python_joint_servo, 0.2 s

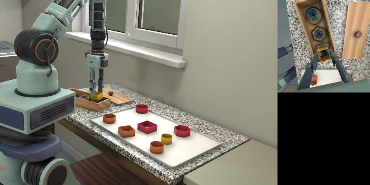R joints 13 41 30 108 -31 39 -52, 492 83 85, 0 0 -100, 100 -6 0, 43. Torso joints 371. Base. Camera -702 -750 557, 85 43 -31, 47 -88 6
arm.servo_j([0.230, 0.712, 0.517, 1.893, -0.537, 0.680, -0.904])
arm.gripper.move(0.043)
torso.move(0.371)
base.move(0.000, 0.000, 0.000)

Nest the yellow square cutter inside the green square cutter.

arm.servo_j([0.214, 0.742, 0.496, 1.894, -0.559, 0.649, -0.895])
arm.gripper.move(0.038)
